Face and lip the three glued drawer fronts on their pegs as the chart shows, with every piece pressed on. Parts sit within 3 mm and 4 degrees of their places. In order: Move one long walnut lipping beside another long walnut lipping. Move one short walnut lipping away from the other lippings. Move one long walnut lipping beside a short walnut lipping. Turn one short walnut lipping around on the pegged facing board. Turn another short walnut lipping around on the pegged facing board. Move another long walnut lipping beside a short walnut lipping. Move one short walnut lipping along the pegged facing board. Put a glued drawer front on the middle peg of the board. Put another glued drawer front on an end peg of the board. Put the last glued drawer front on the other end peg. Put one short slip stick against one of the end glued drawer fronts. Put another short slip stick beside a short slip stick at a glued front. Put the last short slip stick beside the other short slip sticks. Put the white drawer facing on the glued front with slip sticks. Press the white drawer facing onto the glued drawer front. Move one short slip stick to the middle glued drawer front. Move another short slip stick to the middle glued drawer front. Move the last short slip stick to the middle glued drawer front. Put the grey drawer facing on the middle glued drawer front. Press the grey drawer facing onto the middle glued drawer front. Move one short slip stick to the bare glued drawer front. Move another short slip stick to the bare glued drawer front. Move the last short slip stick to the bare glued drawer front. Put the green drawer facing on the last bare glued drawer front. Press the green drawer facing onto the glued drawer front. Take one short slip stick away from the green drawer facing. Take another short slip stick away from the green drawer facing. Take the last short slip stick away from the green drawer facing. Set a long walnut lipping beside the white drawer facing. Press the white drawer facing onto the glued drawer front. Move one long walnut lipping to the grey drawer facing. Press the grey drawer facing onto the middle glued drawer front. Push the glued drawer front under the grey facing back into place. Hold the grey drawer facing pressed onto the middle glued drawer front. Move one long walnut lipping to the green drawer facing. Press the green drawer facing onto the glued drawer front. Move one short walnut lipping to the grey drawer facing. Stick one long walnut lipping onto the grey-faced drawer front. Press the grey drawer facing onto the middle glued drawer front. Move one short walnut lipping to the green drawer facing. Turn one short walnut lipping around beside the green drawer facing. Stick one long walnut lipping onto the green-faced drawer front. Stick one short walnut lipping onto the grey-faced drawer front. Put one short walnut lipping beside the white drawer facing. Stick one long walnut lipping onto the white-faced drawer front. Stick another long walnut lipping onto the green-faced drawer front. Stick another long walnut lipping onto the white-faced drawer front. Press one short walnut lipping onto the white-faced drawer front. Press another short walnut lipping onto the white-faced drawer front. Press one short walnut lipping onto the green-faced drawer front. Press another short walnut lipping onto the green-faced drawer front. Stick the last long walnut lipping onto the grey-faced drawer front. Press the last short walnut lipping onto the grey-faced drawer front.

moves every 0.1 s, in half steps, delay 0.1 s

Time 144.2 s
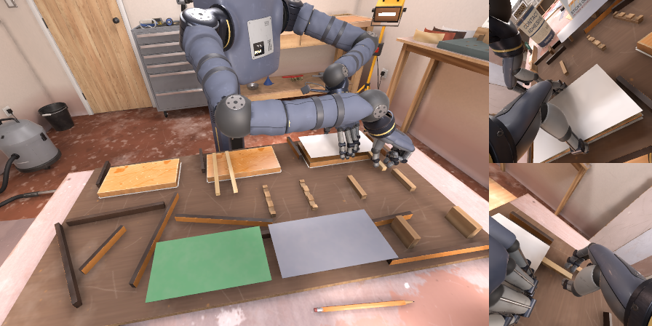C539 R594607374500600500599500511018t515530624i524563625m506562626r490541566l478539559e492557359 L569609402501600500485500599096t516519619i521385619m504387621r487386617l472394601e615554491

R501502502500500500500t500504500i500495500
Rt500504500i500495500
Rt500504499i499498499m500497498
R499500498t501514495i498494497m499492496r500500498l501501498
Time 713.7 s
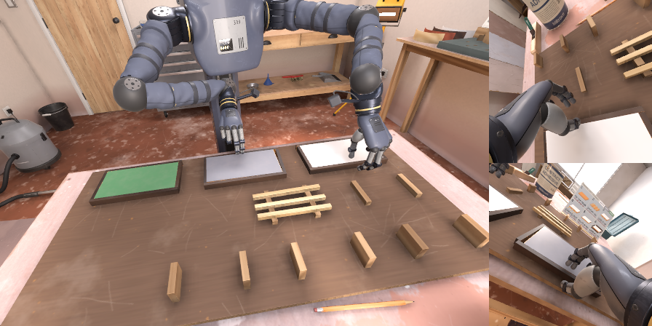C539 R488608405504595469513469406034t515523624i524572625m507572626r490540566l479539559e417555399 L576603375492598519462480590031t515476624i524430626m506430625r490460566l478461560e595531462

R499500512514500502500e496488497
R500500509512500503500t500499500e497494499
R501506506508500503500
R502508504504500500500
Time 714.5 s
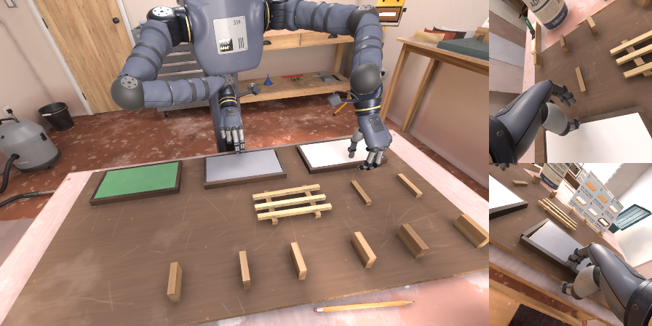C539 R488609408503598479514479403036t515522624i524572625m507573626r490540566l479539559e416555399 L576603375492598519462480590031t515476624i524430626m506430625r490460566l478461560e595531462

hold
Rm499498500
hold
Rm499497499
hold
Rm500497499
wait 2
R500496500 L490500503502492499500
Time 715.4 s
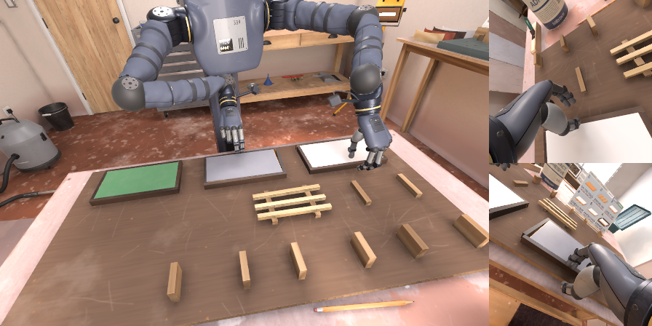C539 R488609409503598479514479403035t515522624i524572625m506571625r490540566l479539559e416555400 L576603375492598519462480590031t515476624i524430626m506430625r490460566l478461560e595531462

R500486500m501499500 L477498507503482501500
R502474499m501501501 L464496509504474503500
R500470500 L457494512505468502500
R500480500 L453494514505466502500
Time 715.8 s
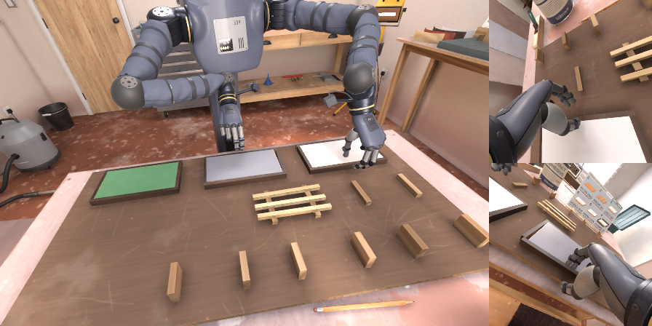C539 R488606409503598479514479403034t515522624i524572625m507570625r490540566l479539559e416554399 L571603376488597519452478585031t515476624i524430626m506430625r490460566l478461560e594530461

L452494515506466504500
L453496514504466505500
L451498513504466505500e479490479
L452500515504466505500e480490481
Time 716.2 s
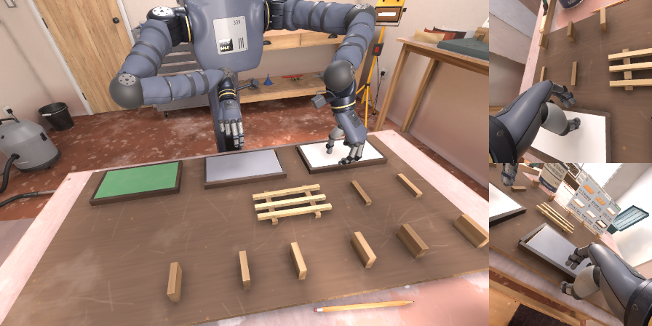C539 R488603409503598479514479403035t515522624i524572625m507571626r490540566l479539559e416553399 L560601379481596519432473569031t515476624i524430626m506430625r490460566l478461560e590529457

Re505490497 L452500515504466505500
L452504517505466506500
L453504514504464507500
L452506517504464507500
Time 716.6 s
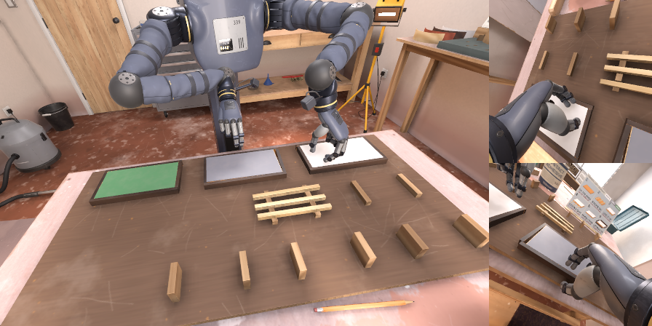C539 R488603408504598479514479403035t515522624i524572625m507571626r490540566l479539559e416552398 L549600382473595515418469548031t515476624i524430626m506430625r490460566l478461560e585528453

L452504515503466505500
L452506515503466505500
L452506515503466505500
L452508517503466505500
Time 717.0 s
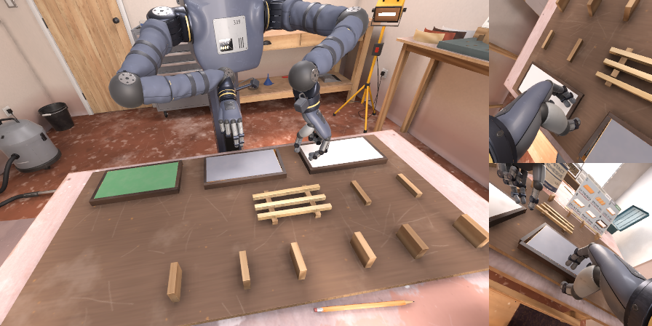C539 R488603409503598479514479403035t515522624i524572625m507571626r490540566l479539559e416552398 L537601385464593508409464521031t515476624i524430626m506430625r490460566l478461560e580531448

L452510517501466506500
L452510517501466506500
L456512515501468506500
L465514510501476506500
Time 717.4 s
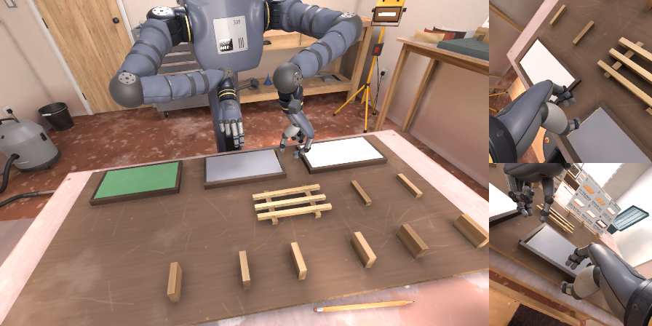C539 R488603409503598479514479403035t515522624i524572625m507571626r490540566l479539559e416552398 L526603388460591498409460497031t515476624i524430626m506430625r490460566l478461560e575535446

L477514507500484504500
L488512503499492503500
L496506502500496500500
L500502500500498500500
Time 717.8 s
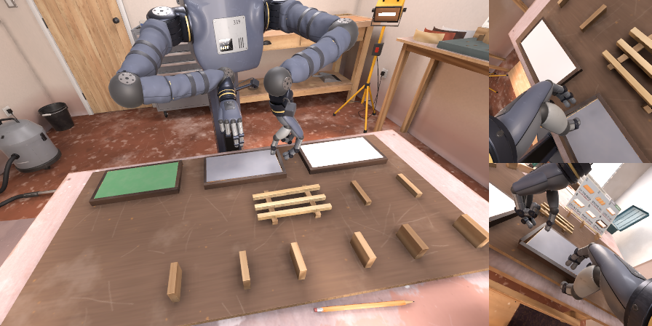C539 R488603409503598479514479403035t515522624i524572625m507571626r490540566l479539559e416552398 L522605390458590494410457487031t515476624i524430626m506430625r490460566l478461560e574537445

hold
hold
hold
L504518503e504500503
L505532502500502500500e504504505
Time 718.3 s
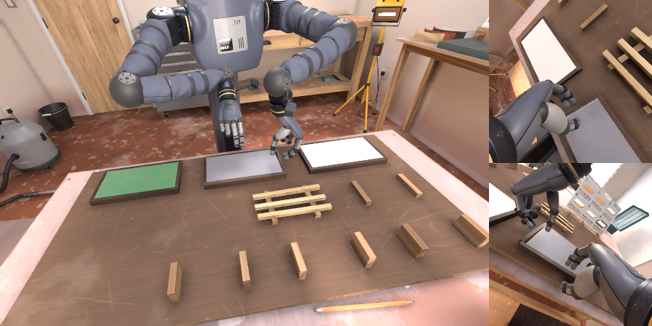C539 R488603409503598479514479403035t515522624i524572625m507571626r490540566l479539559e416552398 L522605390458590494411457486031t515476624i524430626m506430625r490460566l478461560e574537445

L503528501
L496518500
L491510500
L488504499
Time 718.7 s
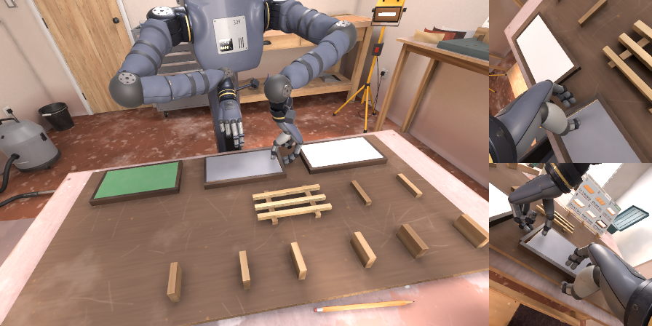C539 R488603409503598479514479403035t515522624i524572625m507571626r490540566l479539559e416552398 L522610390458590494410457487031t515476624i524430626m506430625r490460566l478461560e573538445

L486502498
L488502497
L493502499
L496502500499500503500
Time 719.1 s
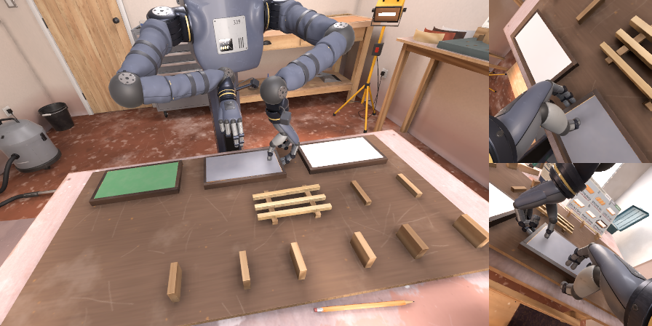C539 R488603409503598479514479403035t515522624i524572625m507571626r490540566l479539559e416552398 L519610389458591494410458487031t515476624i524430626m506430625r490460566l478461560e571539444

hold
hold
L509500500
L519498502i499502499
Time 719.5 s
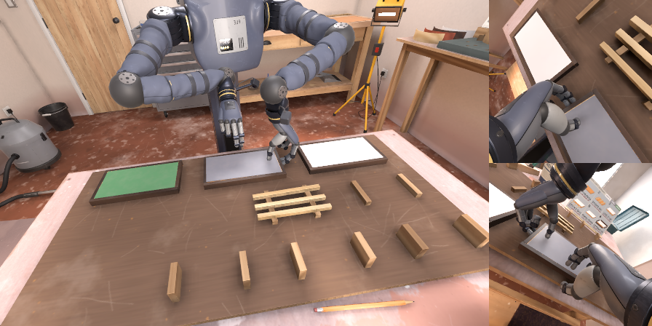C539 R488603409503598479514479403035t515522624i524572625m507571626r490540566l479539559e416552398 L519610390457590494411457487032t515476624i524429626m506429626r490460566l478461560e571539444

L520498504500500496500
L514498502502500490500
L509498500503500488500i500499500
R500502500 L507498501502500486500
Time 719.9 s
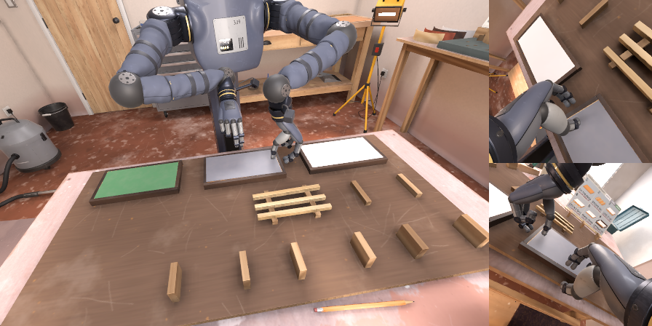C539 R488603409503598479514479403035t515522624i524572625m507571626r490540566l479539559e416552398 L523609390461592494409461487031t515476624i523431625m506430625r490460566l478461560e572538445

L507500501502500486500
L510500502503500488500
L507500501501500488500
L507500501500500487500
